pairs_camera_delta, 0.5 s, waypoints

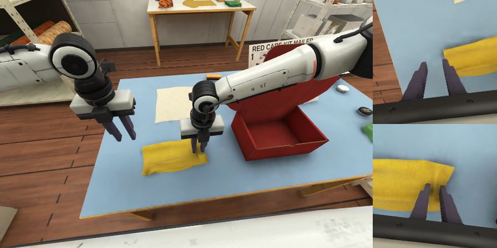R 45 96 526, 0 62 79, 99 -11 8, 21. L -198 39 446, 0 62 79, 99 -11 9, 35. Base. Head -6 52. Camera 487, 0 -62 -78

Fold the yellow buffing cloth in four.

R: position x=+0 y=+1 z=+2 grip=-8 | L: position x=+0 y=+0 z=+0 rotation rx=-0.1 ry=-0.1 rz=+0.0 | base forward=+0 left=+0 turn_left=+0.0
